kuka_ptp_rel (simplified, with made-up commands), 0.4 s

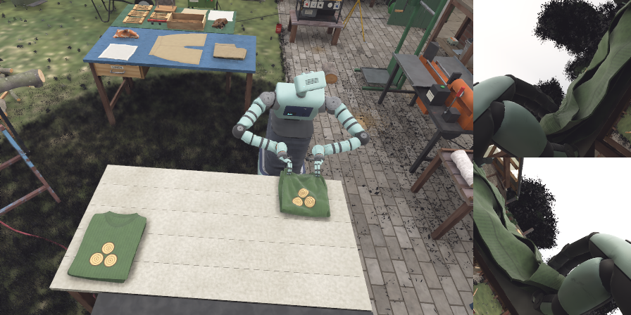R joints 82 55 -76 115 -3 -86 114, 664 -87 10, 85 1 -53, 51 26 82, 22, tips 13 26 102, 18 59 104, 3 62 105. L joints 86 56 -81 116 -1 -89 119, 663 94 8, 85 1 -53, -51 25 -82, 39, tips 13 -14 104, 18 -65 105, 3 -66 105. Torso joints 75. Base. Camera 1841 -388 1372, -69 -1 -73, -6 100 4

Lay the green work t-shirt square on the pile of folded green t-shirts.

R: GRIP(26.8)
R: SET_thumb({thumb_x -0.5, thumb_y -6.5, thumb_z 1.7})
R: SET_index({index_x 0.0, index_y 3.4, index_z 1.4})
R: SET_middle({middle_x 0.1, middle_y -0.3, middle_z 1.1})
L: PTP_REL {A1 0.09, A2 0.02, A3 0.12, A4 0.08, A5 0.20, A6 -0.01, A7 -0.17}
L: GRIP(28.9)
L: SET_thumb({thumb_x 0.4, thumb_y -11.7, thumb_z -0.9})
L: SET_index({index_x 0.0, index_y 6.8, index_z -0.3})
L: SET_middle({middle_x 0.0, middle_y 2.6, middle_z 0.0})
